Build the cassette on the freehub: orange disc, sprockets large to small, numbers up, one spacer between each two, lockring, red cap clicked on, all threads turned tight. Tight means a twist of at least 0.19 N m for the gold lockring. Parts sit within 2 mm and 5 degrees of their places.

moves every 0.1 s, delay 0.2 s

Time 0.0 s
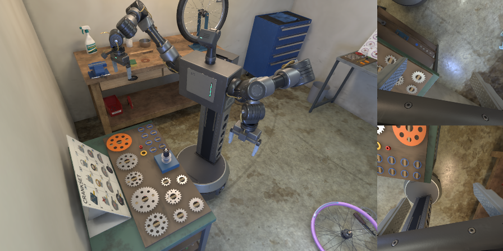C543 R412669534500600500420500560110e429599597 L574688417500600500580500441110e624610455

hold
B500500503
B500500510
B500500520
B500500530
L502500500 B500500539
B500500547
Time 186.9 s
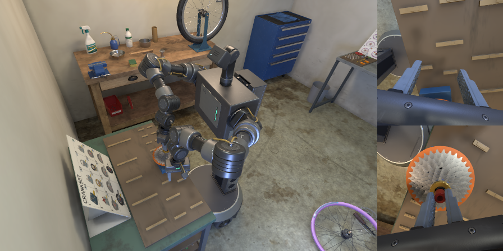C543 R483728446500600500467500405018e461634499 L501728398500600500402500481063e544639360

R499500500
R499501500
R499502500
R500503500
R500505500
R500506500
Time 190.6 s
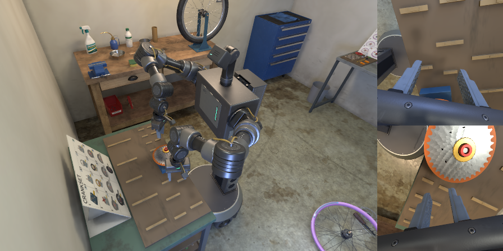C543 R474722465500600500467500405030e452628518 L501728398500600500402500481063e544639360

R478500546e488498547
R480500542
R486499529
R493500516
R497500506
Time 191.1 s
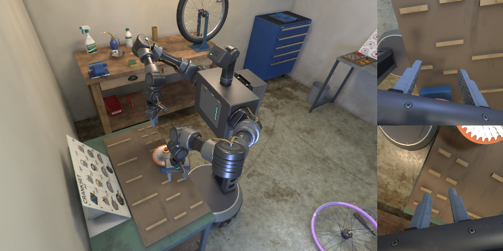C543 R461722490500600500467500405030e444628542 L501728399500600500402500481063e544639360

hold
hold
hold
hold
hold
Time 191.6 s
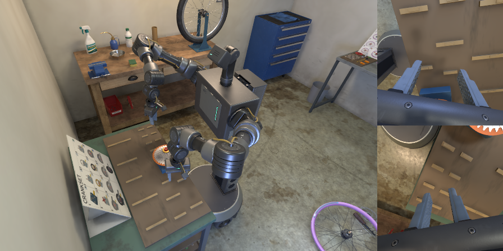C543 R460722492500600500468500405030e443628547 L501728398500600500402500481063e544639360

hold
hold
hold
hold
hold
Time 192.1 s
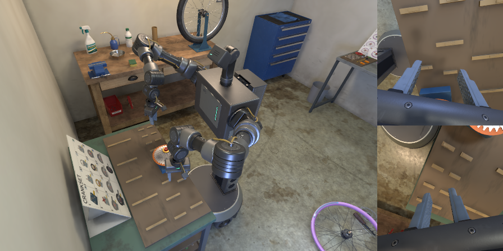C543 R460722492500600500467500405030e443628547 L501728398500600500402500481063e544639360

hold
hold
hold
hold
hold
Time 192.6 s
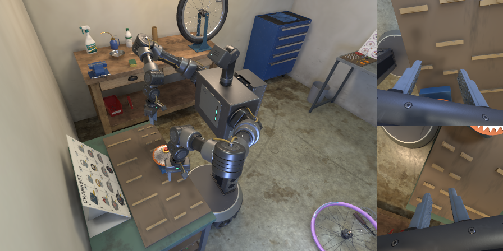C543 R460722492500600500467500405030e443628547 L501728398500600500402500481063e544639360

done
